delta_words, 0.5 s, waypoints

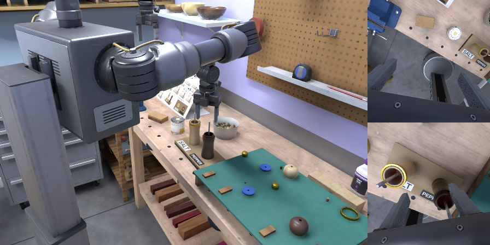R 105 537 1101, 3 100 7, 92 -1 -39, 71. L -171 257 1372, 0 100 0, 72 0 -69, 110. Base. Camera 725, 0 45 89, 100 -1 0

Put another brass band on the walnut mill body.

R right 166 down 20 near 118 tipaway 3 cw 22 tipright 2 L away 1 B500500500
